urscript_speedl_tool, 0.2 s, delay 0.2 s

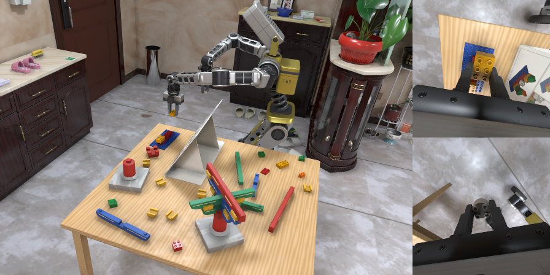R 53 893 2048, 0 100 0, 75 0 66, 30. L -127 871 1657, 0 100 1, 92 0 -38, 31. Base. Camera 1011, 4 52 85, 100 -7 0

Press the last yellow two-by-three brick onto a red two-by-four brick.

speedl(in_tool([0.000, 0.000, 0.000, 0.00, 0.00, 0.00]), a=5) # right
rq_move(254) # right
speedl(in_tool([-0.054, -0.010, 0.143, 0.00, 0.00, 0.00]), a=5) # left
rq_move(207) # left
set_base([0.000, 0.000, 0.00])
